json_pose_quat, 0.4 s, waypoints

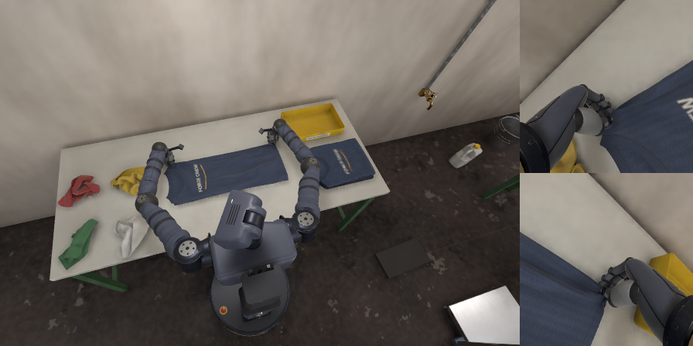R 707 -305 826, -29 -1 -96, 96 2 -29, 0, tips 18 48 121, 25 58 126, 4 56 125, -13 51 122, -28 54 109. L 698 298 826, -29 -1 -96, -96 -1 29, 0, tips 17 -44 122, 24 -58 125, 4 -57 124, -13 -52 122, -28 -55 109. Base. Camera -212 84 2170, 47 -17 -87, -26 -96 5
{"right": {"position": [0.707, -0.305, 0.826], "rotation": [0.100, -0.693, -0.707, 0.104], "gripper": 0.000, "thumb": [0.018, 0.048, 0.121], "index": [0.025, 0.058, 0.126], "middle": [0.004, 0.056, 0.125], "ring": [-0.013, 0.051, 0.122], "little": [-0.028, 0.054, 0.109]}, "left": {"position": [0.698, 0.298, 0.826], "rotation": [0.104, 0.704, -0.695, -0.101], "gripper": 0.000, "thumb": [0.017, -0.044, 0.122], "index": [0.024, -0.058, 0.125], "middle": [0.004, -0.057, 0.124], "ring": [-0.013, -0.052, 0.122], "little": [-0.028, -0.055, 0.109]}, "base": [0.000, 0.000, 0.000]}

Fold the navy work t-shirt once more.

{"right": {"position": [0.711, -0.306, 0.830], "rotation": [0.100, -0.693, -0.707, 0.098], "gripper": 0.002, "thumb": [0.015, 0.036, 0.124], "index": [0.021, 0.058, 0.126], "middle": [0.004, 0.059, 0.126], "ring": [-0.013, 0.059, 0.122], "little": [-0.028, 0.061, 0.109]}, "left": {"position": [0.702, 0.299, 0.829], "rotation": [0.098, 0.705, -0.695, -0.099], "gripper": 0.004, "thumb": [0.015, -0.034, 0.124], "index": [0.022, -0.060, 0.125], "middle": [0.004, -0.061, 0.125], "ring": [-0.013, -0.060, 0.122], "little": [-0.027, -0.061, 0.109]}, "base": [-0.001, 0.000, 0.000]}
